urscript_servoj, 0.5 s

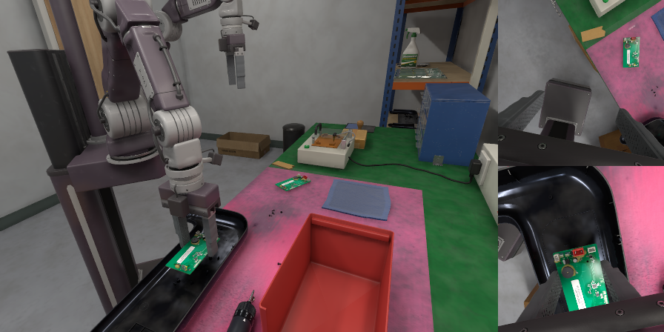R joints 67 30 122 0 28 -115, 187 -486 811, 0 -1 -100, 74 -67 1, 60. L joints -35 32 49 0 100 35, 403 -57 1086, 0 0 -100, 0 -100 0, 110. Torso joints 579. Camera 185 -958 1189, 24 88 -40, 96 -29 -6
servoj([1.1671, 0.5192, 2.1209, -0.0018, 0.4940, -2.0051]) # right
rq_move(115) # right
servoj([-0.6161, 0.5499, 0.8518, 0.0003, 1.7405, 0.6162]) # left
rq_move(0) # left
set_torso([0.579])

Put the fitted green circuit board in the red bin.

servoj([1.1775, 0.4893, 1.7451, 0.1382, 0.9008, -1.6589]) # right
rq_move(129) # right
